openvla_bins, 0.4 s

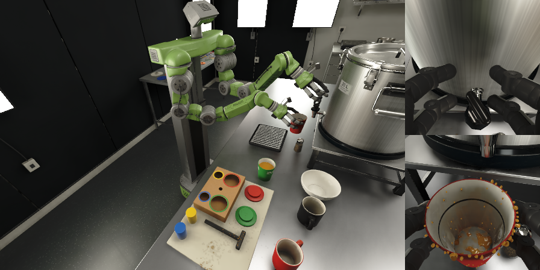R 533 -78 1025, 87 49 6, -29 60 -74, 69, tips 18 -45 146, 18 40 146, -18 39 146, -18 -41 147. L 588 -196 897, 75 67 -2, -51 55 -66, 33, tips 18 25 146, 18 -25 147, -18 -25 147, -18 25 147. Base. Camera 751, -8 -79 -60

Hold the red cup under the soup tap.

152 141 121 126 119 120 109 128 128 128 128 128 128 128 128 128 128 128 128 128 128 128 128 128 128 68 128 128 128 128 128 128 128 128 128 128 128 128 128 128 128
